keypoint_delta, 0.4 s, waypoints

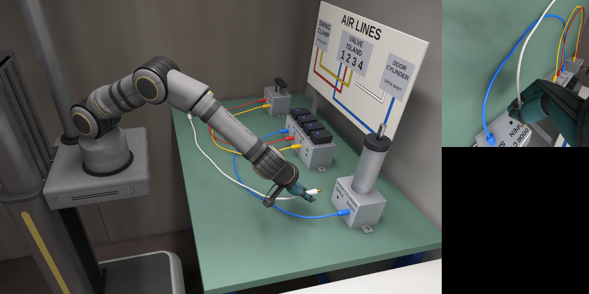R 241 600 604, 79 57 -22, -7 45 89, 0, tips 8 36 103, 15 40 104, 5 38 52. Base. Camera 655, 0 58 82, 100 0 0

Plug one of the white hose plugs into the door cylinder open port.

R534507509497505505493508503t505505499i501496499m500500501
